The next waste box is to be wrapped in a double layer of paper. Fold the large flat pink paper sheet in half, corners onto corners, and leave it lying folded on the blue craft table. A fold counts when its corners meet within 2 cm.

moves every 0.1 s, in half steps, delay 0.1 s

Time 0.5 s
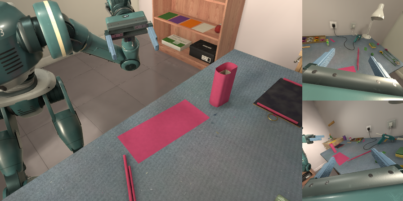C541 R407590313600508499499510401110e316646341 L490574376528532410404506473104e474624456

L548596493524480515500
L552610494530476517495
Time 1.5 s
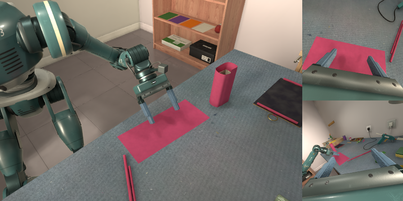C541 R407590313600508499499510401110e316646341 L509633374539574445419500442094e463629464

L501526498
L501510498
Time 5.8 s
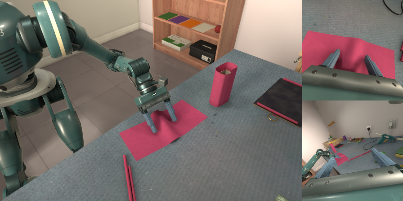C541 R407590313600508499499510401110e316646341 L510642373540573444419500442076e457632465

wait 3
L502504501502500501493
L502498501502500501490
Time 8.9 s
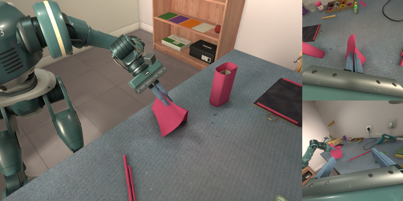C541 R407590313600508499499510401110e316646341 L512615373562568462425539446002e480613461

L525474496520500473500e535436494
L530480497518500473500e528436496
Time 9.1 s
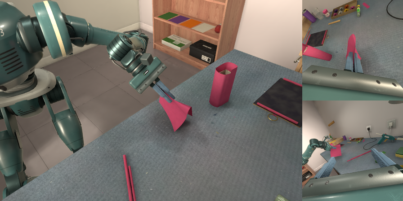C541 R407590313600508499499510401110e316646341 L515611372570564467430550450002e484607459

L531486496516500475500e524444495
L528494496516500479500
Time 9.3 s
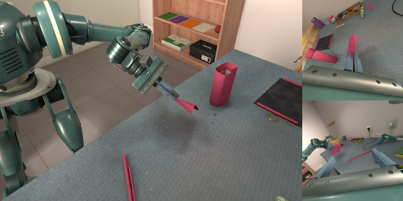C541 R407590313600508499499510401110e316645341 L518609372576559471436561453002e487599459

L521498498512500484500
L513500500507500490500
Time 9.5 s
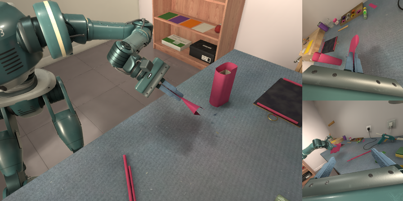C541 R407590313600508499499510401110e316646340 L521609371580554475440568457002e490594458

L506502499504500495500
hold
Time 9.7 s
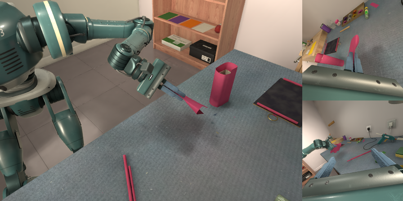C541 R407590313600508499499510401110e316646340 L522609371582552476443571459002e490592458

hold
hold
L500500500
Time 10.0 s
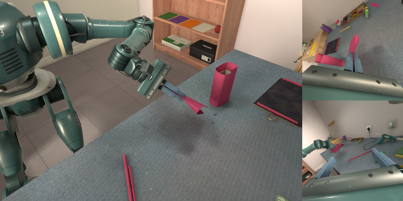C541 R407590313600508499499510401110e316646340 L522609371582552476443571459002e491591458

L498506496
L493518490
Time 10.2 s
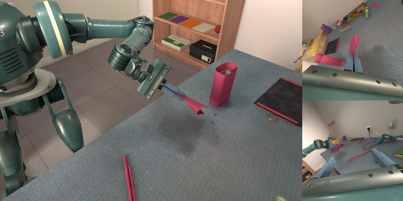C541 R407590313600508499499510401110e316646340 L522609371582552476443571459002e491592458

L488528483
L484536475
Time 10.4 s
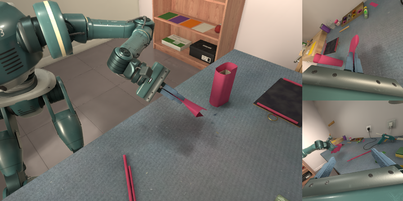C541 R407590313600508499499510401110e316646340 L521611370582552476443571459002e491591457

L478536469e506528465
L477534468e516490465
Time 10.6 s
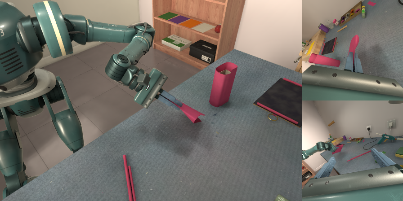C541 R407590313600508499499510401110e316646340 L519616366582552476442571459002e491596453

L480530473e518474466
L482532477e516470465
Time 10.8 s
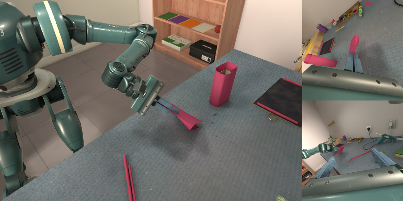C541 R407590313600508499499510401110e316646340 L516619362582552476443571459002e493596449

L484534478499498502500e516470465
L484536478e515474464
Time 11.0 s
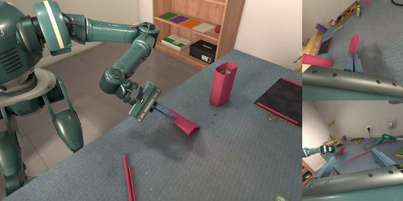C541 R407590313600508499499510401110e316645341 L514622359582552476443571459002e495593445

L484538478e513476462
L486540482e510476463
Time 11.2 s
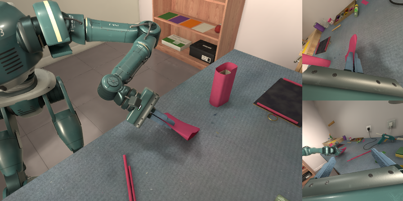C541 R407590313600508499499510401110e316646341 L513626357582552476443571458002e496590441

L490538487e506482465
L493534492502500501500e506482472
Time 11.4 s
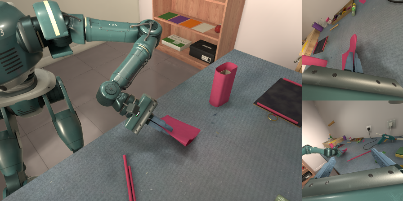C541 R407590313600508499499510401110e316645341 L511630355582552476443571458002e497587437

L495528496e505486484
L498518499502500501516e503490490
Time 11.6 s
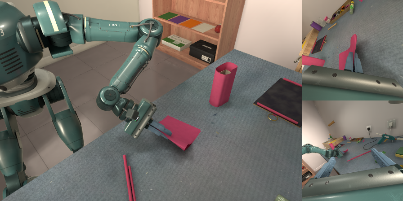C541 R407590313600508499499510401110e316646341 L511633354582552476443571458002e498586433

Le502492494
hold
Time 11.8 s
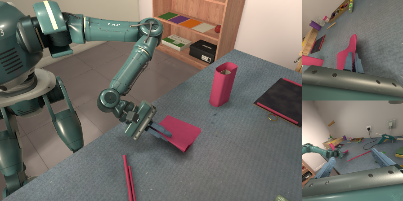C541 R407590313600508499499510401110e316645341 L510635354582552476443571459009e498584432

hold
L499502502500500500516
